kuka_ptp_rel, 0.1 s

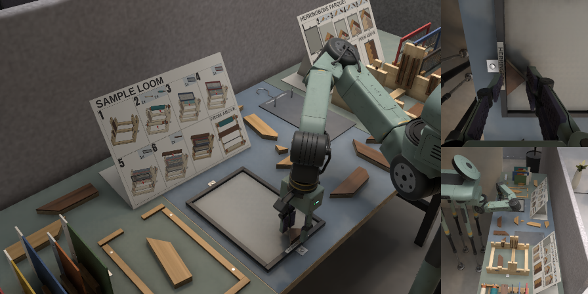R joints 21 108 -76 142 -68 84 33, 389 232 856, 0 0 -100, 100 0 0, 38. Torso joints 586. Base. Camera -23 865 1677, 58 -54 -62, -68 -73 0

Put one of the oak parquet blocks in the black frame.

PTP_REL {A1 0.19, A2 0.33, A3 1.25, A4 -0.39, A5 1.18, A6 0.59, A7 -0.28}
